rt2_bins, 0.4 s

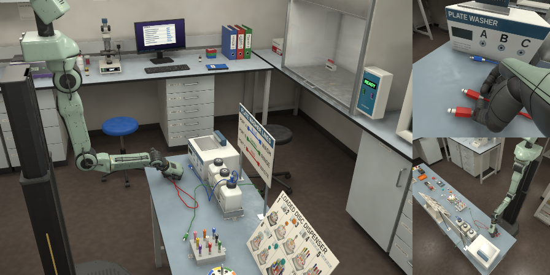R 543 143 -2, -7 45 -89, 100 2 -7, 5, tips 22 39 128, 24 73 130, 8 53 90, -13 48 80. Base. Camera 175 -1668 1208, 27 85 -46, 95 -30 1

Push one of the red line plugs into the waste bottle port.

0 128 128 127 128 128 128 248 128 129 128 128 126 128 128 128 128 128 128 128 128 128 128
